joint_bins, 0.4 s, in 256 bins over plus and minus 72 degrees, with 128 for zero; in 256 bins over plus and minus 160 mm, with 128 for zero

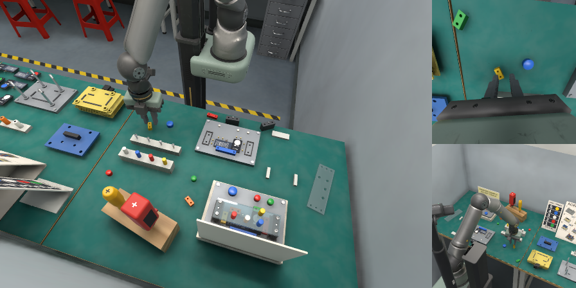R joints 101 34 -15 113 15 34 -45, -144 -435 863, 0 0 -100, 99 16 0, 24. Torso joints 520. Base. Camera 184 -849 1440, -11 55 -83, 97 26 4

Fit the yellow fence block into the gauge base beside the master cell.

132 130 130 127 128 127 121 55 128 128 128 128
